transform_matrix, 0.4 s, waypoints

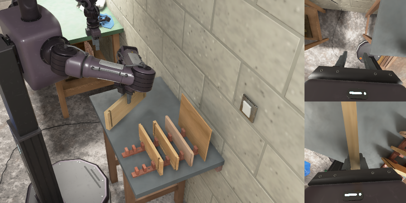R 376 -161 137, 0 0 -100, 32 -95 0, 22. L 436 235 239, 0 0 -100, -22 -98 0, 50. Base. Camera -290 -1264 1286, 45 59 -67, 80 -60 0
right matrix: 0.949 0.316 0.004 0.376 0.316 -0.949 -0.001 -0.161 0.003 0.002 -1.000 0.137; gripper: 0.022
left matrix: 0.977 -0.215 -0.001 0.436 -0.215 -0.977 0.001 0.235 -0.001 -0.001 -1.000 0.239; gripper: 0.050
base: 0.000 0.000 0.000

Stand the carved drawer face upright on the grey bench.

right matrix: 0.996 -0.084 0.010 0.430 -0.084 -0.996 0.007 -0.055 0.009 -0.008 -1.000 0.129; gripper: 0.000
left matrix: 0.977 -0.215 -0.001 0.436 -0.215 -0.977 0.000 0.236 -0.001 0.000 -1.000 0.240
